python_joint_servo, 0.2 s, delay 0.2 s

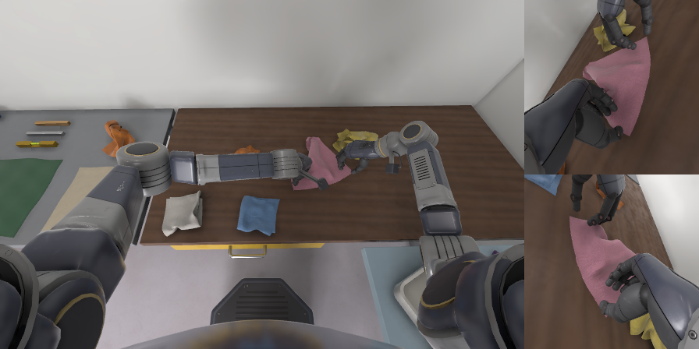R joints 53 43 -51 63 67 -80 -71, 529 -305 842, 0 0 -100, 49 87 0, 26, tips 16 26 124, 21 67 126, 4 67 125, -13 68 122, -28 70 109. L joints 2 63 -97 73 34 -52 56, 488 -129 840, 0 0 -100, -83 56 0, 26, tips 15 -27 124, 21 -68 126, 4 -67 126, -12 -68 122, -28 -70 109. Torso joints 624. Base. Head 0 57. Camera 104 -2 1471, 54 0 -84, 0 -100 0
right.servo_j([0.920, 0.759, -0.894, 1.102, 1.171, -1.403, -1.242])
right.gripper.move(0.026)
right.move_thumb(0.016, 0.026, 0.124)
right.move_index(0.021, 0.067, 0.126)
right.move_middle(0.004, 0.067, 0.125)
right.move_ring(-0.013, 0.068, 0.122)
right.move_little(-0.028, 0.070, 0.109)
left.servo_j([0.028, 1.095, -1.684, 1.281, 0.594, -0.912, 0.982])
left.gripper.move(0.026)
left.move_thumb(0.015, -0.027, 0.124)
left.move_index(0.021, -0.068, 0.126)
left.move_middle(0.004, -0.067, 0.126)
left.move_ring(-0.012, -0.068, 0.122)
left.move_little(-0.028, -0.070, 0.109)
torso.move(0.624)
base.move(0.000, 0.000, 0.000)
head.move(-0.001, 1.001)

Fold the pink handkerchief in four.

right.servo_j([0.912, 0.746, -0.893, 1.074, 1.167, -1.382, -1.268])
left.servo_j([0.023, 1.073, -1.689, 1.256, 0.573, -0.889, 0.983])
left.move_thumb(0.015, -0.026, 0.124)
left.move_index(0.021, -0.068, 0.125)
left.move_middle(0.004, -0.068, 0.125)
left.move_little(-0.028, -0.071, 0.109)
